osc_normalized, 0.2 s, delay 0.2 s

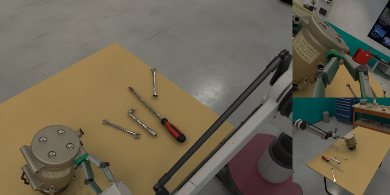R 830 -363 927, -8 -99 13, -77 14 62, 12. Camera 940 -17 1580, -45 -48 -76, -74 68 1

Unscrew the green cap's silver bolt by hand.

[0.000, 0.000, 0.000, 0.000, 0.000, 0.000, 0.65]
